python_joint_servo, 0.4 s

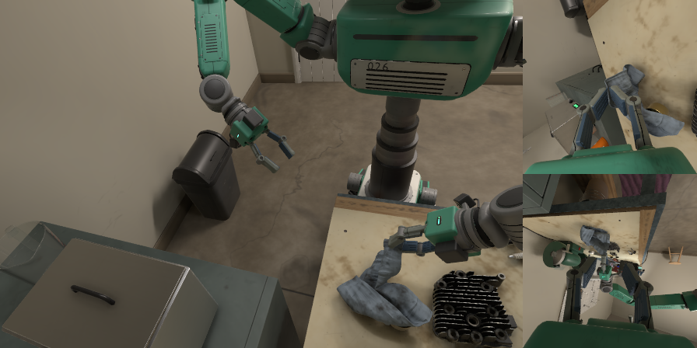R joints 153 28 9 111 42 -39 -113, 512 -199 1034, 24 78 -58, -95 30 0, 43. L joints 116 25 51 81 -14 -44 17, 601 74 960, 3 -71 -70, -3 70 -71, 3. Torso joints 236. Base. Camera 951 66 1529, -56 -42 -71, -43 88 -19
right.servo_j([2.663, 0.494, 0.157, 1.940, 0.726, -0.681, -1.971])
right.gripper.move(0.043)
left.servo_j([2.029, 0.438, 0.885, 1.411, -0.238, -0.774, 0.292])
left.gripper.move(0.003)
torso.move(0.236)
base.move(0.000, 0.000, 0.000)

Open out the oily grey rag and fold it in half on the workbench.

right.servo_j([2.661, 0.495, 0.157, 1.940, 0.726, -0.680, -1.972])
left.servo_j([2.228, 0.225, 0.807, 1.228, -0.325, -1.090, 0.473])
left.gripper.move(0.000)
torso.move(0.237)
